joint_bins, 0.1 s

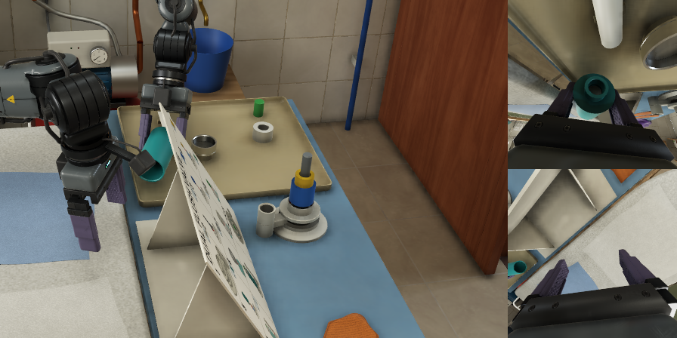R joints 15 -1 -35 92 58 -104 136, 464 -62 241, 6 13 -99, 37 -92 -10, 94. L joints -32 45 -7 89 -40 1 -5, 235 337 65, 30 -52 -80, 90 42 7, 61. Torso joints 686. Base. Camera 1155 -758 1030, -44 69 -58, 81 58 8

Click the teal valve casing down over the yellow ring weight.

128 127 129 127 128 129 127 255 116 130 138 144 132 119 122 141 129 128 128 128
